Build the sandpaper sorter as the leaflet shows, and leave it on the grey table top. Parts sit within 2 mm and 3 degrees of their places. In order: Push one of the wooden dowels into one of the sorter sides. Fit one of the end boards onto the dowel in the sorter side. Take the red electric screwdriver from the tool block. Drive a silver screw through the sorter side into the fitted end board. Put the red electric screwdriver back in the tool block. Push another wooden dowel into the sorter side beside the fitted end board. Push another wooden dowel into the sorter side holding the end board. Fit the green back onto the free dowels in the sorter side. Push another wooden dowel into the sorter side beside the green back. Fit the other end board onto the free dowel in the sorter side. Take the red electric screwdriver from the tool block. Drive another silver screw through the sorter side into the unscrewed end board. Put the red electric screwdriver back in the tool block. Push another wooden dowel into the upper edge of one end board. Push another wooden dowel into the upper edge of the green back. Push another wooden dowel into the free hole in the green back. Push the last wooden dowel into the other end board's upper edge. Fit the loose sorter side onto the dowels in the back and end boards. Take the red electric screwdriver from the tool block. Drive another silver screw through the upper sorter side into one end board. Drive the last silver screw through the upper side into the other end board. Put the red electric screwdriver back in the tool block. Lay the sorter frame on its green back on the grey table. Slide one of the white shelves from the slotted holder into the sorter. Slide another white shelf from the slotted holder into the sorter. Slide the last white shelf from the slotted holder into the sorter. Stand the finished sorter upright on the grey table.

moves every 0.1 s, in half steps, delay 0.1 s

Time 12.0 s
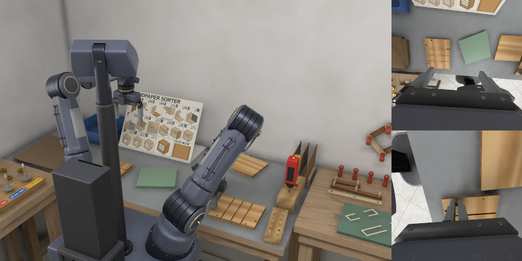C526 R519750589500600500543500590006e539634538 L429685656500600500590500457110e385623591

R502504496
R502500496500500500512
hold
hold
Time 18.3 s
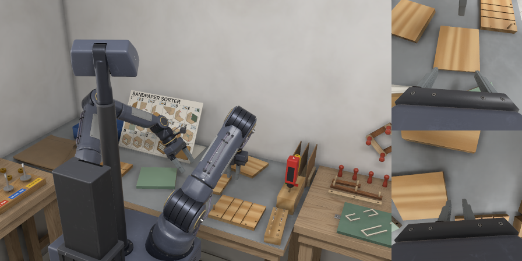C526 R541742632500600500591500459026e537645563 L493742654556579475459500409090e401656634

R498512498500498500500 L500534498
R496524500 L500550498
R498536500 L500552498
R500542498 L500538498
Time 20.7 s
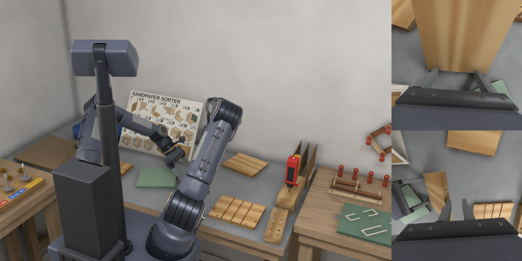C526 R518718642500600500591500459025e524640567 L491753655556579476460500408090e401662638

R440482525 L488498501
R459492516 L486498503
R480498506
R494502501
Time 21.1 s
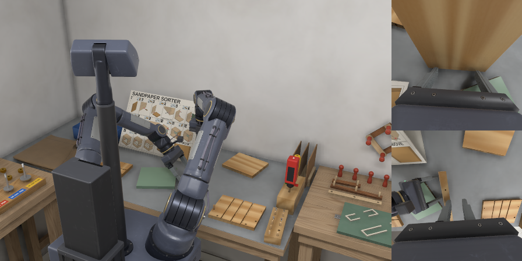C526 R507714647500600500591500459026e520640570 L489753655556579475459500409090e400662638

hold
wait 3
L498498498
hold
hold
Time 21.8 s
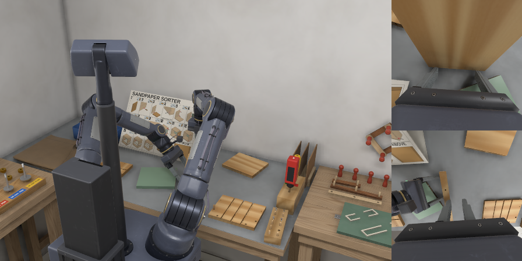C526 R507714647499600500591501459026e520640571 L489753655556579475459500409090e399662638

hold
R484502505
R469500513
R467502513
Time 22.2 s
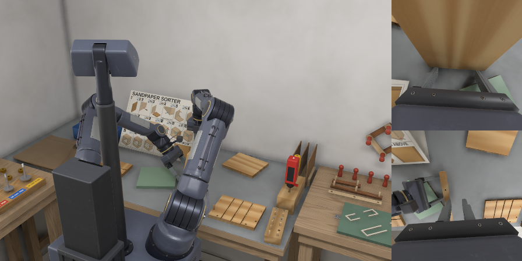C526 R504713648499600500591501459026e518641572 L489753655556579475459500409090e399662638

R473504510 L498496498
R477504508 L490476503
R481504508 L479454508502502500500
R488504503 L458444520508510501500
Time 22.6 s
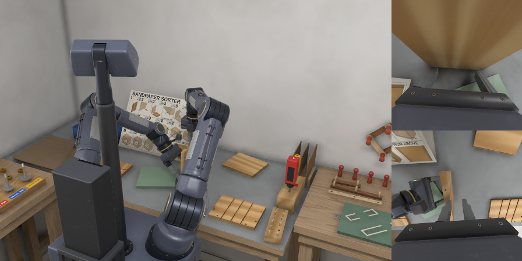C526 R498713651499600500591501460026e515642575 L486748656556579475459501409090e397659636

L436444528518520504460
R502492498 L419438537531538507460
R508480495 L411428542541554511460
R531464481 L423412539545566514500
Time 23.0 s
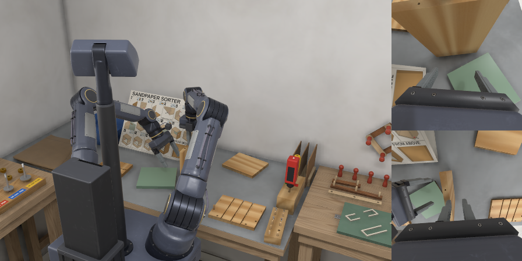C526 R499710651500600500591500460026e515642575 L468733665544588480432518429082e389651630

R561456465500500500538 L444394529548574516500
R590456448500502500500 L493390507544580520460
R607462441 L539398487540584523470
R615466436 L577424467534582525500
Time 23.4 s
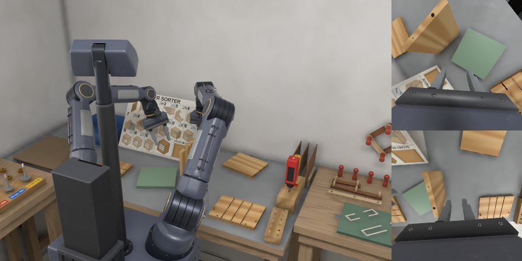C526 R516703641500600500591500459031e523636563 L467713667524597489404521480048e394643624

R613470436 L595452456528578524500
R615472436500502500500 L604478449522570522500
R615472436 L600498449516558521500
R617474436 L571518462509538515500
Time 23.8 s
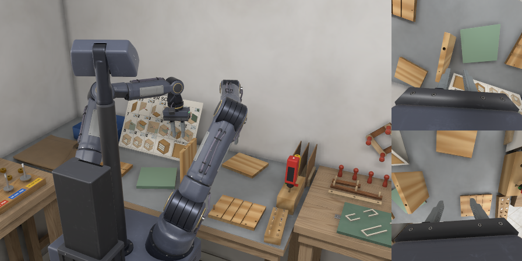C526 R540697628499600500591501458064e530633550 L488707657503600498405504532030e415645624

R615476436498502498500e531502459 L536530479505518508500
R609478438 L510522495500506500500
R613478436500502498500
R615480436
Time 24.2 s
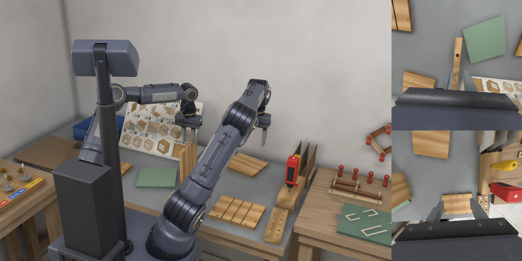C526 R569691613500600500590500457064e536633542 L493711655500600500409500541030e420647625

R615484434500502500500
R613492436
R607502441
R571518460
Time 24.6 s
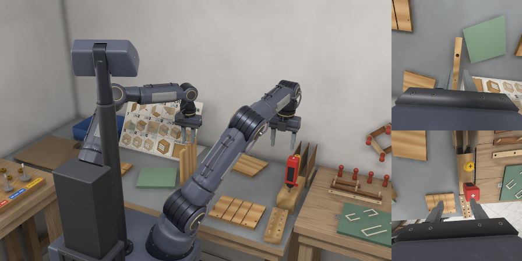C526 R592691600499600500590501456064e542637539 L493711655500600500409500541030e420647625

R536530477
R511522491
R502508498
hold
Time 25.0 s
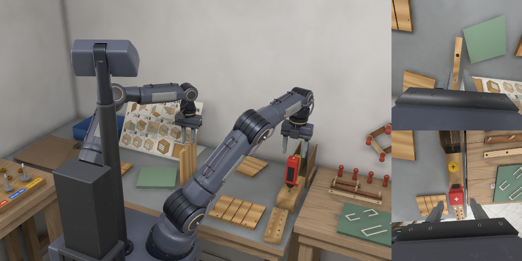C526 R596695598500600500590500456064e544638539 L493711655500600500409500540030e420647625

hold
L498498498
hold
R494498499
R492496501 L496498498
R494496501
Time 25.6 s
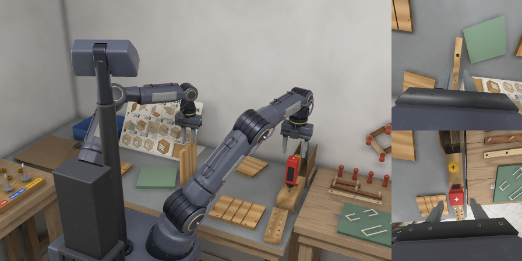C526 R595695599500600500590500456064e544638539 L493711655500600500409500541030e420647625

hold
hold
L500524498502500502500
L502552498
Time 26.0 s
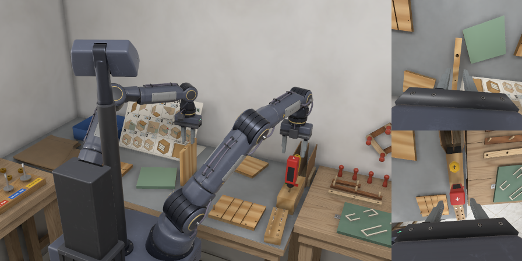C526 R595695599500600500590500456064e544638539 L493711655500600500409500540030e420647625

L502572498
L498574500
L498568498
L498552500
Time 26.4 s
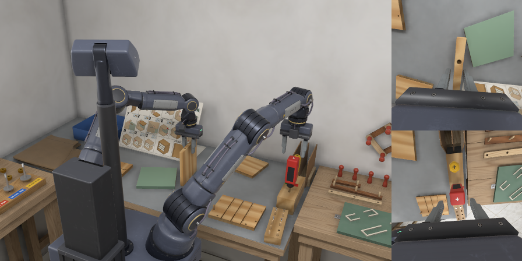C526 R595695599500600500590500456064e544638539 L493728655499600500409499541030e422651628

L498538498
L498528498
L498514498
hold
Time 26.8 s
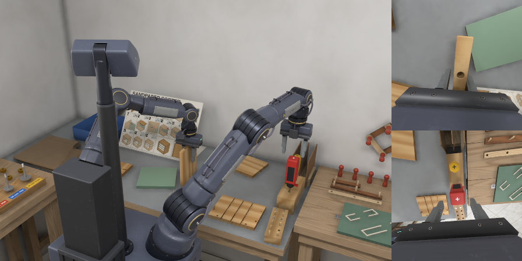C526 R595695599500600500590500456064e544638539 L493734654499600500409499540030e423653629

hold
L498502498500500500470
hold
hold
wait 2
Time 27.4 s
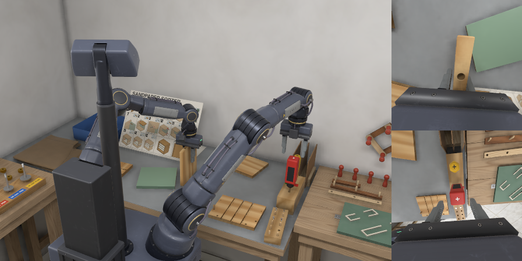C526 R595695599500600500590500456064e544638539 L493734654500600500409499540015e423653629

hold
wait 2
R500522500
R502550502
R502570502500500502500
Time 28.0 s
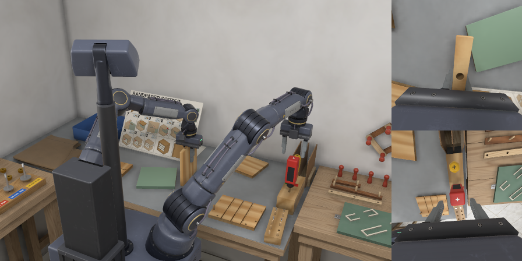C526 R595700599500600500590500456064e545639539 L493734654500600500408499540015e423653629

R500576500
R498574498 L496502500
R498564498
R498546498
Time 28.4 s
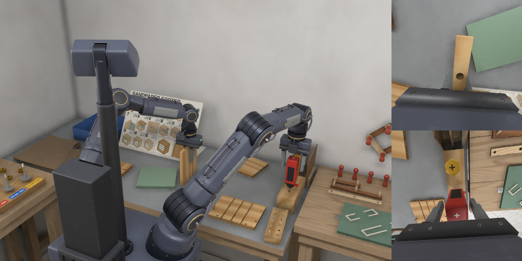C526 R596716599499600500590501456064e547641540 L493734654500600500409500540015e422653629

R498530498502502500460
R498514500502500500460
R498502500500500498460
hold
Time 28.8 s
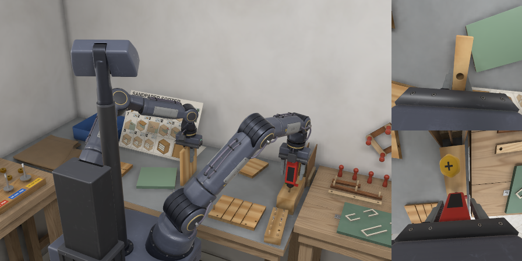C526 R596720599499600501590501456064e548642540 L493734654500600500409500540015e422653629

R496498498500500500500
R496498498500500500460
R498500498500500500460
R498500500500500500490
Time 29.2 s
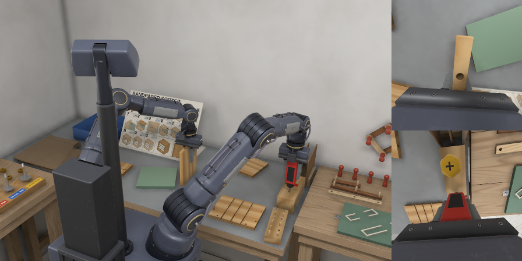C526 R596720599500600500590500456042e548642540 L493734654500600500409499540015e422653629

R498494500500500500490 L498498500
R498468500500500500490 L500476498
R498438500 L503450492
R498414498 L517434462
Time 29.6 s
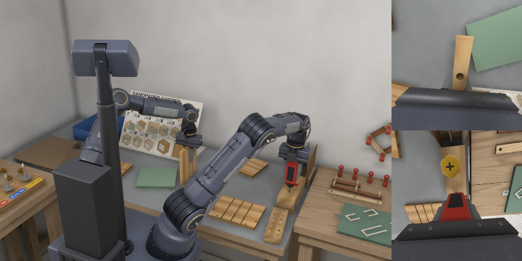C526 R596715599499600500590501456042e547641540 L494730654499600500409499540015e422652628

R496406494 L530436431
R486410481 L543454410500502500500
R473422462 L550468399
R457450437 L553476393500502498500
